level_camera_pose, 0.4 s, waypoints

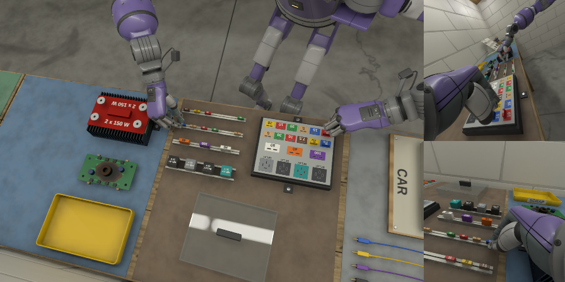R -170 802 389, 44 87 -20, -32 -6 -95, 0, tips 15 38 125, 16 55 126, 6 43 74, -10 41 66. L 237 742 331, -35 94 5, 93 34 12, 0, tips 21 -44 81, 18 -48 125, 6 -43 74, -10 -40 66. Base. Camera 827, -9 92 38, 100 9 0
R457701347544587480468494405000t500500500i500500500m500500500r500500500 L559686333465594505593534512000t500500500i500500500m500500500r500500500 B500500500

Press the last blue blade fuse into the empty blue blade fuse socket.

R457698348544587480468495405000t502511495i502489495m501500495r500500495 Li499499500m500500499
